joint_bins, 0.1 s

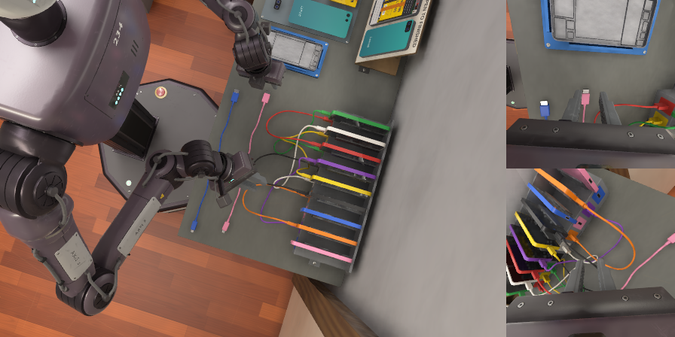R joints 19 38 -85 112 48 -65 89, 404 -84 112, 65 0 -76, -56 -67 -48, 21. L joints -21 23 -14 113 -35 -71 148, 348 183 59, 22 0 -97, 97 0 22, 28. Torso joints 899. Base. Camera 428 -171 1334, -4 10 -99, 95 31 0

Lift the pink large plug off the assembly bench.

119 133 135 133 135 124 138 48 128 128 128 128 128 128 128 65 128 128 128 128
